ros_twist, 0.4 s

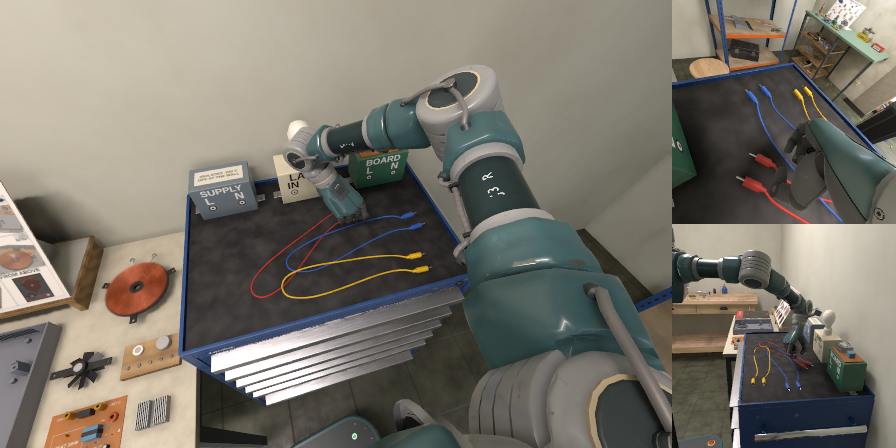R 555 -271 1000, 24 -18 -95, -90 -41 -15, 12, tips 17 28 106, 18 66 108, 6 43 74, -10 40 66, -21 39 59. Base. Head -25 52. Camera 124 -35 1569, 56 -26 -79, -42 -91 0

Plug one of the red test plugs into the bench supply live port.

twist: {linear: {x: 0.026, y: -0.032, z: -0.039}, angular: {x: 0.04, y: -0.09, z: 0.00}}
gripper: {position: 0.008}
thumb: {thumb_x: 0.003, thumb_y: 0.011, thumb_z: -0.003}
index: {index_x: 0.001, index_y: -0.009, index_z: -0.004}
middle: {middle_x: 0.000, middle_y: 0.000, middle_z: 0.000}
ring: {ring_x: 0.000, ring_y: 0.000, ring_z: 0.000}
little: {little_x: 0.000, little_y: 0.000, little_z: 0.000}
cmd_vel: {linear: {x: 0.000, y: 0.000}, angular: {z: 0.000}}
head: {pan: 0.00, tilt: 0.00}
